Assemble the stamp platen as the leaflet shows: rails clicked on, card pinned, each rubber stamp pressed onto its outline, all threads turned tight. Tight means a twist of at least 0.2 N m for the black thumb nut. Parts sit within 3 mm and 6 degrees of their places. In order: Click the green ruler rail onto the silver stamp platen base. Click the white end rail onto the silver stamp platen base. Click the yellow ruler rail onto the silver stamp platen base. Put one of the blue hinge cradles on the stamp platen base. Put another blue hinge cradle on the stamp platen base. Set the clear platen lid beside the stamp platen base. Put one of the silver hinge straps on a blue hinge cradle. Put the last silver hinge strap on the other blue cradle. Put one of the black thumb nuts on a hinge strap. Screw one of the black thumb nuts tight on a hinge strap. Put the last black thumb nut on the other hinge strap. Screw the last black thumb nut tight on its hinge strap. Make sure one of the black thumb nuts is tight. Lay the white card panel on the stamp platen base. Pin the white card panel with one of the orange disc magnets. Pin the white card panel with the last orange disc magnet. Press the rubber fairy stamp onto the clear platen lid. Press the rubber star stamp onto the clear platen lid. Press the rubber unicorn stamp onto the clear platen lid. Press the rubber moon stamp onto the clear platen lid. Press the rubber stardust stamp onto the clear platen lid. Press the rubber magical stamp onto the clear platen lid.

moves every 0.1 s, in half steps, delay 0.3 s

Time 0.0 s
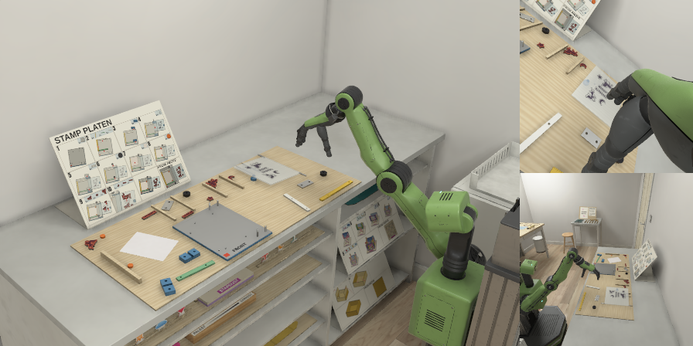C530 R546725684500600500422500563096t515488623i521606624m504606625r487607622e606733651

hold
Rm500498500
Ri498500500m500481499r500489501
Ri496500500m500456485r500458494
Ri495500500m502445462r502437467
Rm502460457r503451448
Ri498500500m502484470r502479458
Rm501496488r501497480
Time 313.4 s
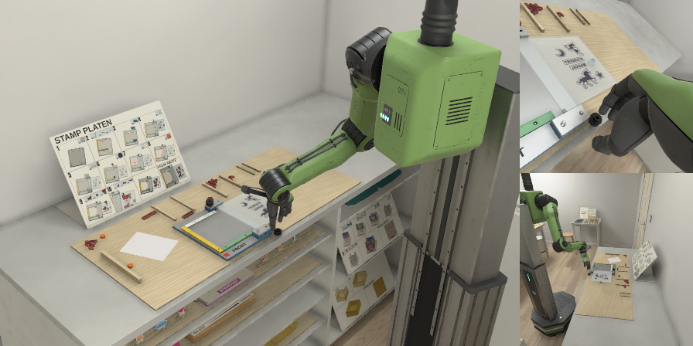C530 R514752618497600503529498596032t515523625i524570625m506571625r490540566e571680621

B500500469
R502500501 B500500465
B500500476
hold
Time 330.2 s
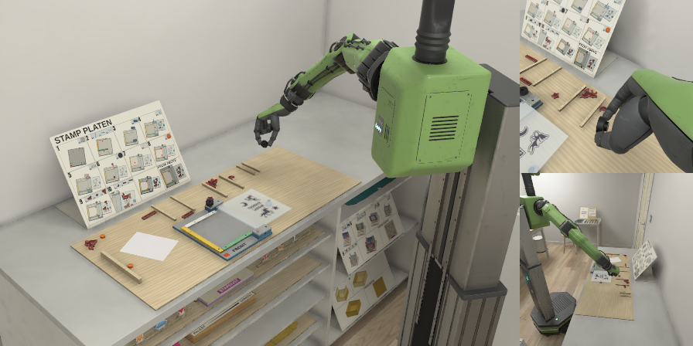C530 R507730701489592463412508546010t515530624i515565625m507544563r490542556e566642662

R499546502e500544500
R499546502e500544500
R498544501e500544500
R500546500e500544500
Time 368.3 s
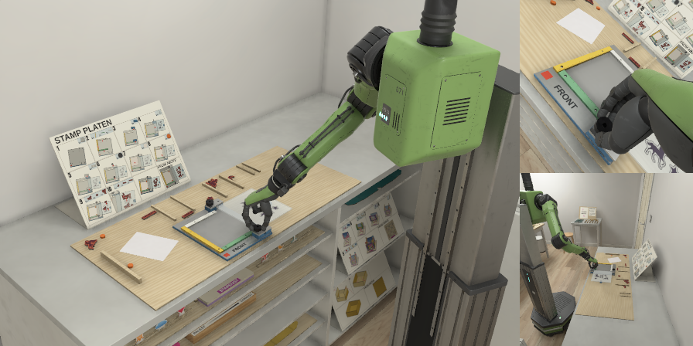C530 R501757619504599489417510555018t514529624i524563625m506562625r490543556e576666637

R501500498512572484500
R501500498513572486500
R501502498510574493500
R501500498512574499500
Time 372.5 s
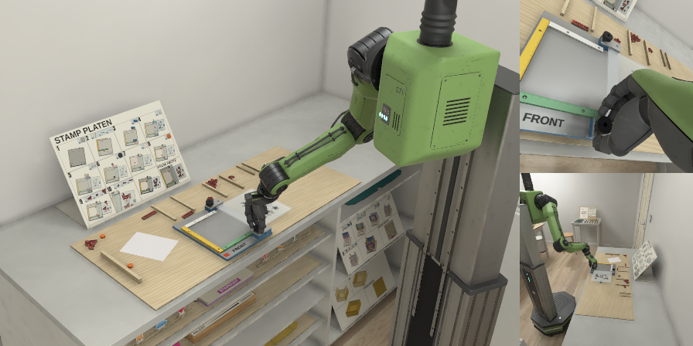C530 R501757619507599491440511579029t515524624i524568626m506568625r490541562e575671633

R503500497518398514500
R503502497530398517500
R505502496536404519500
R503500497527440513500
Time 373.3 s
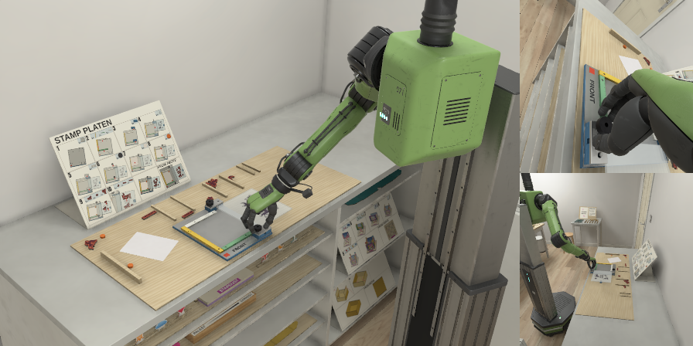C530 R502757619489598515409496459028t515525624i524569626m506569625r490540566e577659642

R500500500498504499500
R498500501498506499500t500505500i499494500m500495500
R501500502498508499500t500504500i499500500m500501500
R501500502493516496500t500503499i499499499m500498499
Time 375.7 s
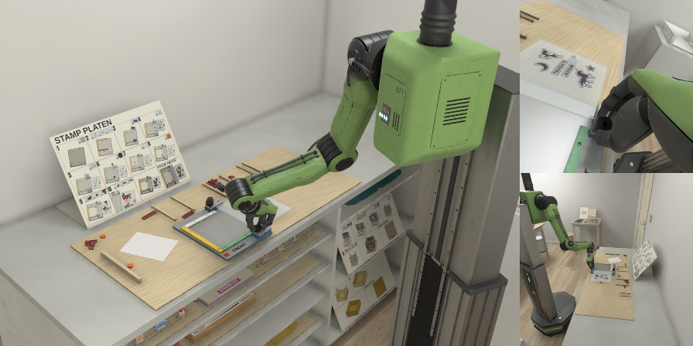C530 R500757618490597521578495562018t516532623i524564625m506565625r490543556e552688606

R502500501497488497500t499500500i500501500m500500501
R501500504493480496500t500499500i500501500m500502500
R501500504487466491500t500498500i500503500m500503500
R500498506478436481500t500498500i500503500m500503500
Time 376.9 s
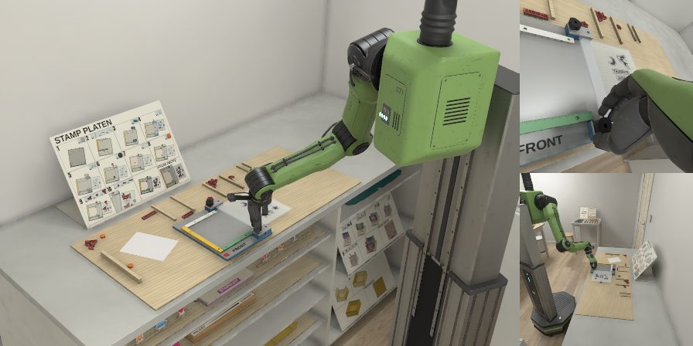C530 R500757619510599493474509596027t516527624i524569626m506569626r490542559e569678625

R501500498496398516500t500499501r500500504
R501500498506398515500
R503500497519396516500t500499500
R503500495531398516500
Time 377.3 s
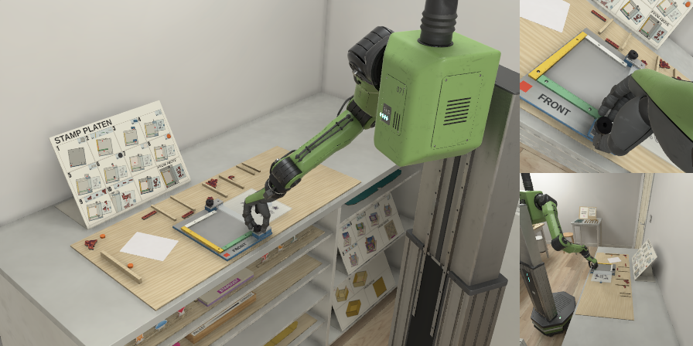C530 R501757619505599490414509550028t515526624i524569626m506569626r490540564e576664638

R505500495538406518500
R503500497527440513500
hold
hold
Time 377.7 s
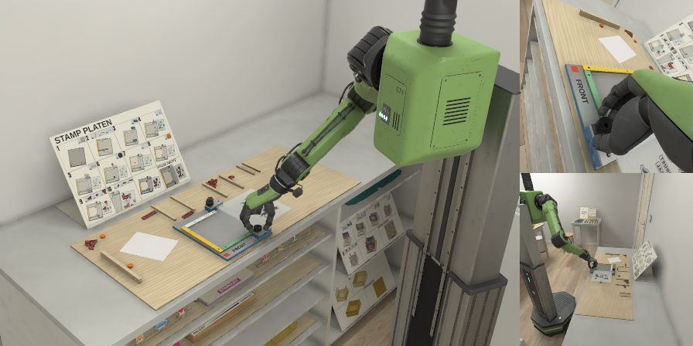C530 R501757618495600508403497477029t515525624i524569626m506569626r490540566e577660642

hold
R502500501498502499500t500505500i500494500m500494500
R502500501498504499500
R501500502498504499500i499493500m500494500
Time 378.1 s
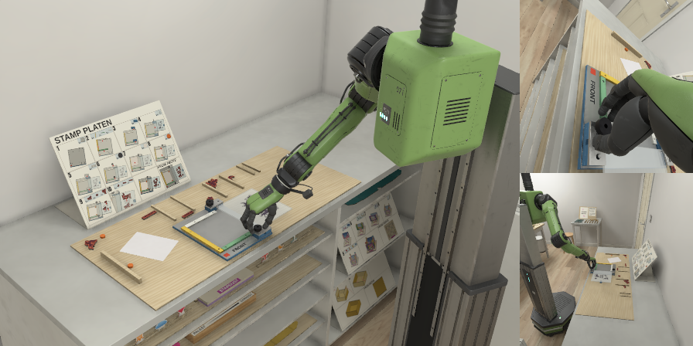C530 R501757619489598515409496460029t515525624i524569626m506569626r490540566e577660642

R500500500498506499500t500504500i499498499m500500499
R501500502493516496500t500502500i499497499m500497499
R499500502485532492500t500508498i499494498m500494498r500500499
R497500505475562486500t501511497i499492498m500491497r500500497
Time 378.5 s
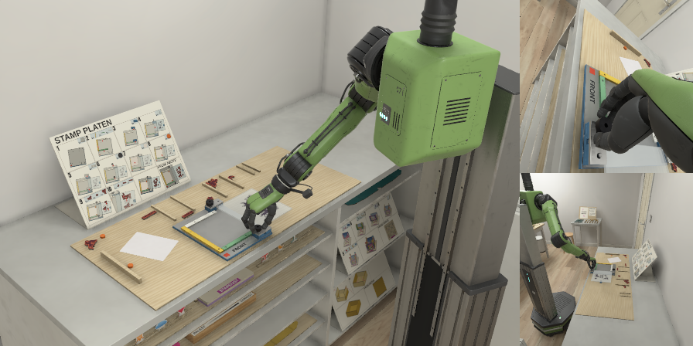C530 R501757619490599513407496463021t515529625i524564626m506565626r490540566e577660642

R497500505469588484500t501512496i499491498m500491497
R497500505473602485500t501513495i499491497m500490496r500500497
R499500504482604486500t501514495i498491497r500500497
R501498502496604487500t501515495
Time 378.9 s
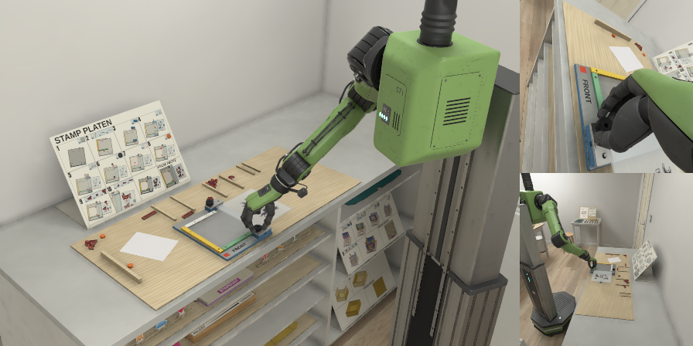C530 R501757619500600501400500496018t515531624i524563626m506565626r490541564e576661641

R500498500506604484500r500500497
R499500498513604480500
R499500498517602479500r500501497
R502498499515602486500
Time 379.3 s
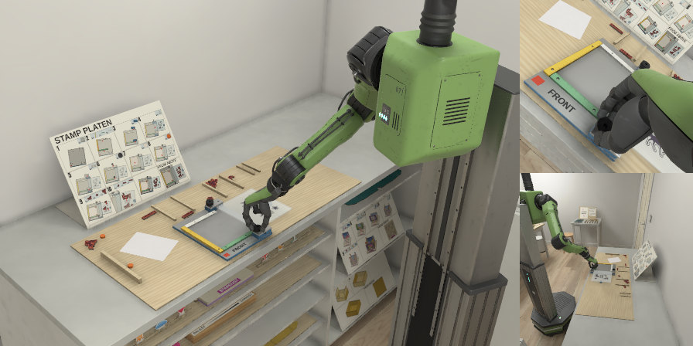C530 R501757619505599489426511566018t516530624i524562625m507564625r490541560e575670633

R504498499516602498500
R506498498518604514500r500501499
R507498496523604525500
R507500494529602529500
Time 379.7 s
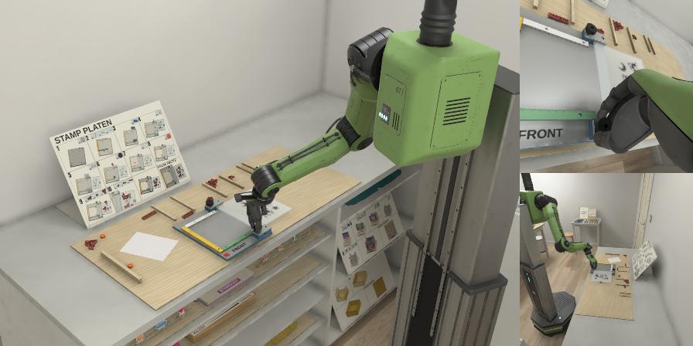C530 R500757619508599494495506600018t516530624i524562625m507564625r490541557e563683617

R506500492530594527500
R505500495521560517500
R501500498508522506500
R501498498
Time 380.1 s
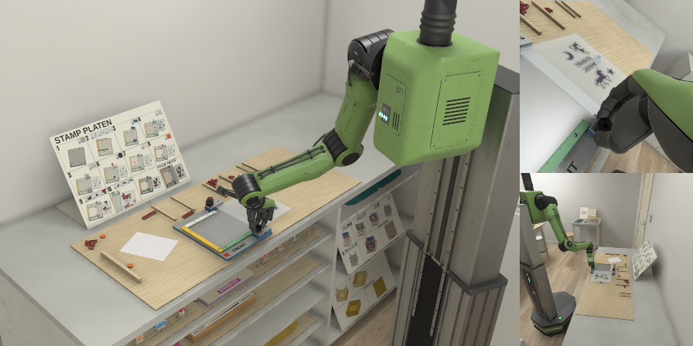C530 R501757619492599512566496575017t516531624i524562625m507564625r490542556e554687608

hold
R500500500500500500500
hold
hold
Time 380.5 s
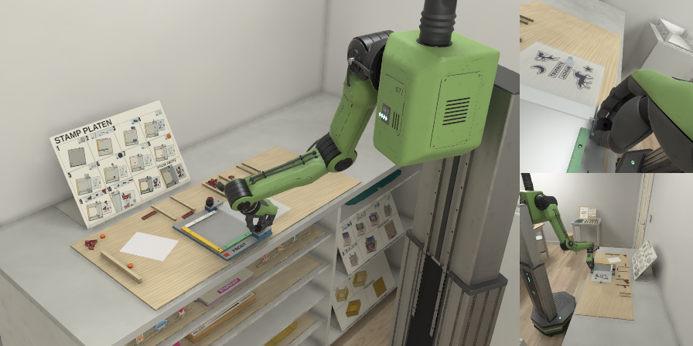C530 R501757619490597521578495562018t517531624i524562626m507564625r490542556e552688606

hold
R501498498498494501500t499513497i499493498m499493498r500501499
R501498498496488499500t499505499i500497499m500497499r500501500
R502498499492478494500t500499500i500501500m500501500r500499500
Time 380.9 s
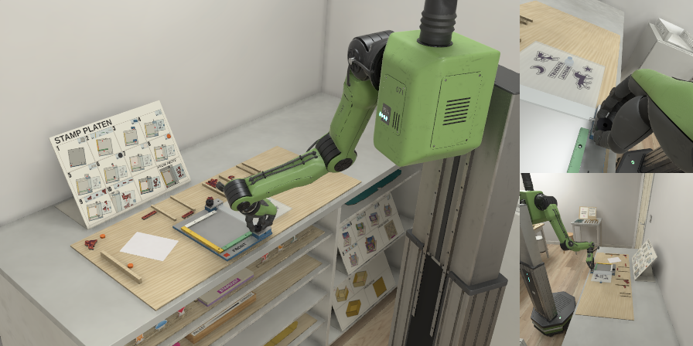C530 R501757619490597521579495562017t517531624i524562626m507564625r490542556e552688606

R500498500487464491500t500498500i499502500m500502500r500499501
R499498504479436483500t499497500i499502500m500503500
R495498505474410474500t499497500i500502500m500503500
R495500505475400472500t500499500
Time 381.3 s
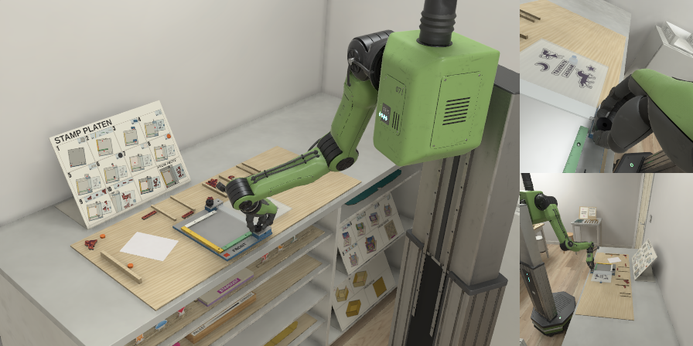C530 R501757619491598516571496570021t517529624i524565626m506566625r490542556e555687608

R497500503479398477500
R498500501483396492500t499499500i500502500r500499503
R500500500485396506500r500499505
R504500499485398514500t499498500r500499505
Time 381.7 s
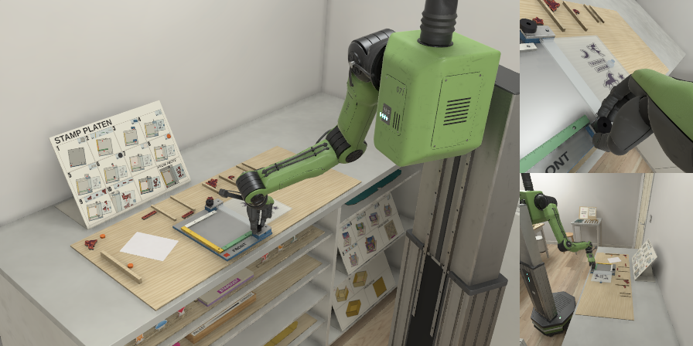C530 R501757619506600496513503599026t517527624i524567626m506569625r490542557e563683617

R504500499484400519500r500499505
R502500499488400518500r500499504
R502500499496398516500r500500503
R501500498506398515500r500500502
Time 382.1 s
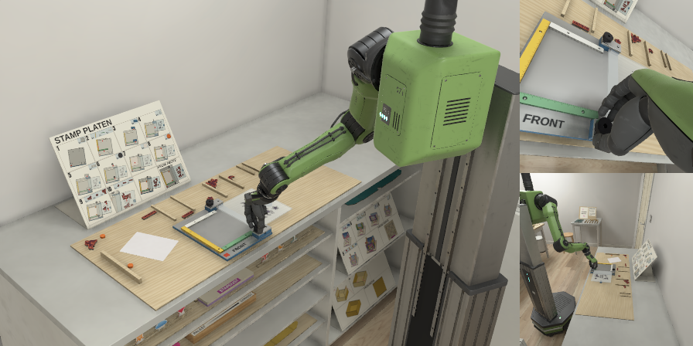C530 R501757619507599491440511579028t516526624i524569626m506569625r490541562e574671632

R503500497518398514500
R503500495531398516500
R505500495538404518500
R503500497527440513500
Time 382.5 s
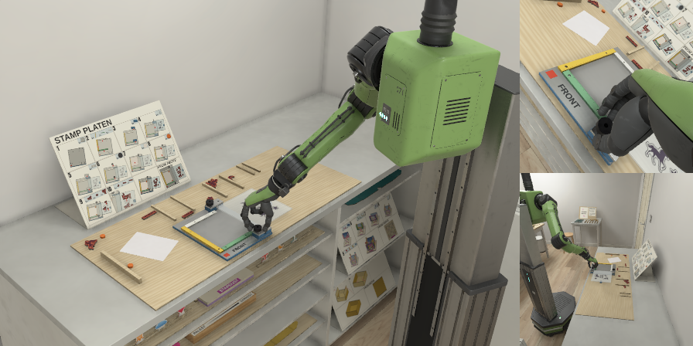C530 R501757618503600496401503514028t516525624i524569626m506569625r490540566e576661641

hold
hold
R500500500500500500500
hold
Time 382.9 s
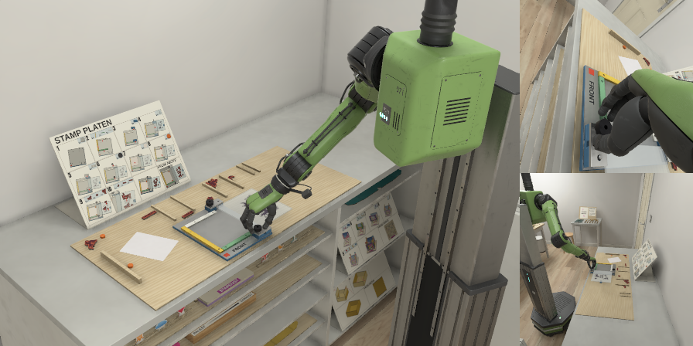C530 R501757618489598515409496460028t516525624i524569626m506569625r490540566e577660642

hold
R501500502499502498500t499503501i500493500m500495500
R501500504498504499500
R501500504498504499500t500504500i500492499m500495500
R501502502498508499500t500506499i499496499m500499499
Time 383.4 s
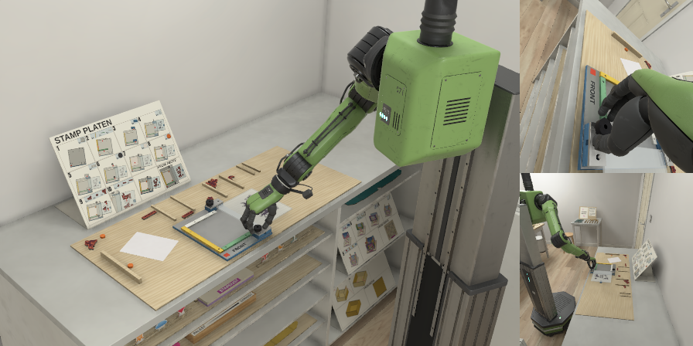C530 R501757618489598515409496460028t516525624i524569626m506569625r490540566e577660642

R501502502493518496500i499498499
R499500502486532494500t500504499i499495499m500497499
R497500505476560488500t502509497i499492497m500493498r500500498
R497500505469588484500t503515496i498488497m499490497r500500497
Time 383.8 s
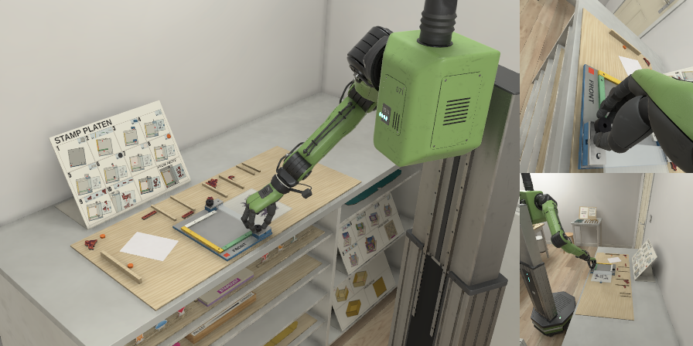C530 R501757619491599513406497465020t515529625i524563626m506565625r490540566e577660642

R497500505473600485500t503516495r500500497
R499500504484602488500i498489497r500500497
R502500501496604487500t502517495r500500497
R501498498506602484500t501515495m500494498r500500497
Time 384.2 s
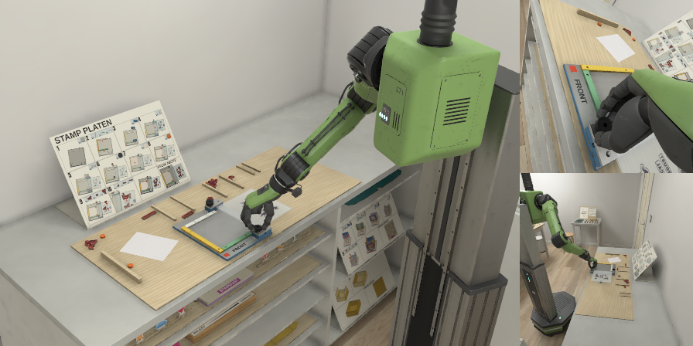C530 R501757619503600495401503515017t515530624i525562626m506564625r490540564e576662640

R499500498514602482500t501517495m500493498r500500497
R499500498516602481500r500501497
R501500498515602487500m500494498
R503500497514602498500r500501498
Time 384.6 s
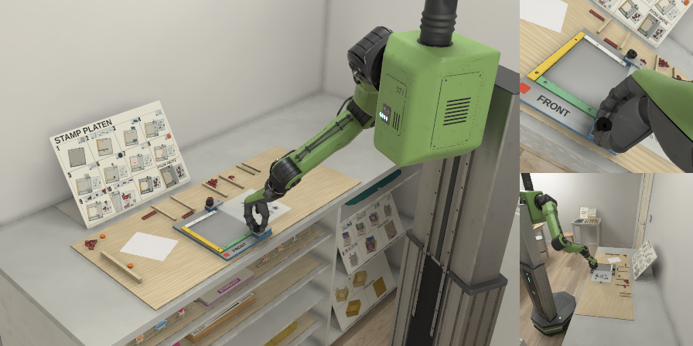C530 R501757619507599491449511585017t515529624i525561626m506562625r490540560e572675629

R505498496518602512500
R507500494521602523500
R507500494527604530500t503516495i497489496m500492497r500501499
R504500493530596527500
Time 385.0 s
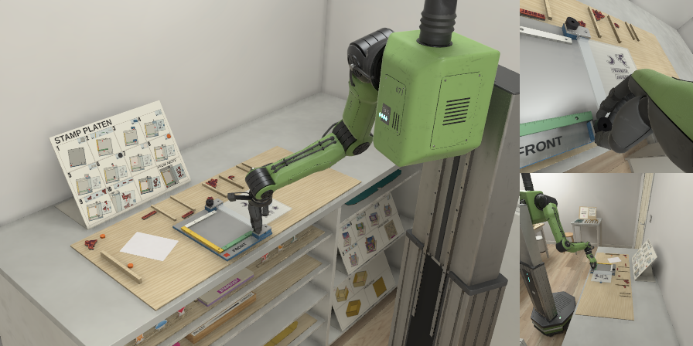C530 R501757619505600496514503599017t514530624i525562626m506563625r490541557e561684615

R502500493521560517500
hold
hold
R502498499500500500500
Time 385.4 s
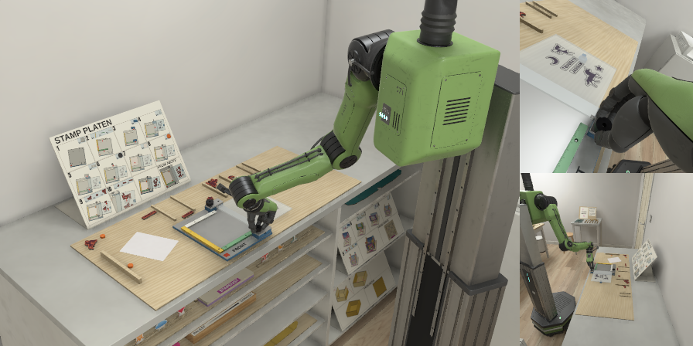C530 R501757618490598519576495565017t516531624i525563626m506563625r490542556e553688607

hold
hold
R499500498500500500500t500515495m500493497r500501500
hold
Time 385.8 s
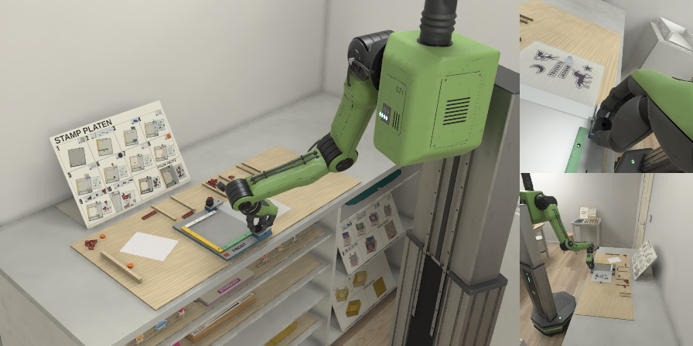C530 R501757618489597521578495562017t516530624i524563626m506563625r490542556e553688606

hold
hold
R500500500498494499500t499513496i498489496m500494498
R500500500495486497500t500505499i499495499m500498500
